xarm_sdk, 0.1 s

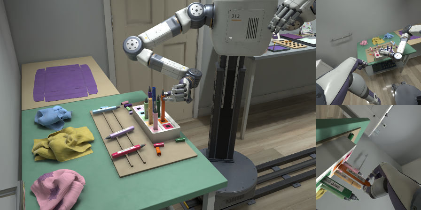R 460 -350 966, 49 -87 0, 87 49 -1, 4, tips 15 34 124, 16 60 126, 7 45 65, -10 42 58, -22 41 52. L 401 79 1253, -31 -16 -94, -60 80 6, 96, tips 15 12 123, 21 -106 124, 4 -106 125, -13 -107 122, -28 -104 102. Base. Camera 1503 -284 1456, -89 -8 -45, -9 100 0
right.set_servo_cartesian([460.1, -349.7, 966.0, -93.5, 89.3, -154.3])
right.set_gripper_position(33)
right.move_thumb(15.2, 33.6, 124.3)
right.move_index(15.5, 59.8, 125.6)
right.move_middle(6.7, 44.7, 64.6)
right.move_ring(-9.6, 41.5, 57.7)
right.move_little(-21.6, 40.8, 52.1)
left.set_servo_cartesian([401.0, 79.2, 1253.5, 176.5, -20.0, -141.7])
left.set_gripper_position(850)
left.move_thumb(15.0, 12.0, 123.1)
left.move_index(21.1, -105.6, 124.2)
left.move_middle(4.0, -106.2, 125.3)
left.move_ring(-12.5, -106.9, 121.5)
left.move_little(-28.1, -104.4, 102.2)
base.move(0.0, 0.0, 0.0)

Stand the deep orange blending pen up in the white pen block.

right.set_servo_cartesian([460.2, -349.6, 957.9, -115.7, 89.1, -176.0])
right.set_gripper_position(0)
right.move_thumb(16.1, 42.7, 121.8)
right.move_index(17.2, 51.9, 123.0)
right.move_middle(6.6, 44.2, 64.8)
right.move_ring(-9.7, 41.7, 57.5)
right.move_little(-21.1, 40.4, 52.7)
left.set_servo_cartesian([400.9, 79.2, 1253.6, 176.5, -20.0, -141.7])
